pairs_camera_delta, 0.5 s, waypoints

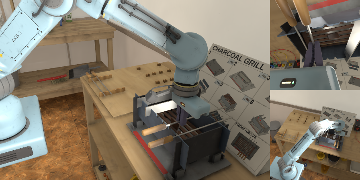R 130 82 604, 0 88 47, -44 -42 79, 3. Base. Camera 510, 1 -88 -47

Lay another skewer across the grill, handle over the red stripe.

position x=+0 y=+16 z=+9 rotation rx=+0.2 ry=+0.2 rz=-0.3 grip=-3 | base forward=+0 left=+0 turn_left=+0.0
